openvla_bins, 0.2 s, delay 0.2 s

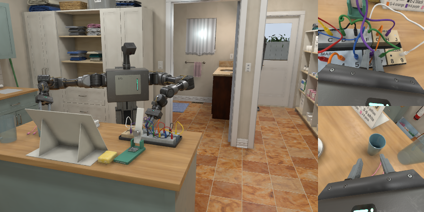R -810 36 1808, 27 83 -49, -70 -18 -69, 50. L -77 130 1708, -43 81 -40, -81 -15 57, 11. Base. Camera 631, 0 -97 -25

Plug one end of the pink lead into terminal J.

101 141 138 138 176 118 117 128 128 128 128 128 128 1 128 128 128
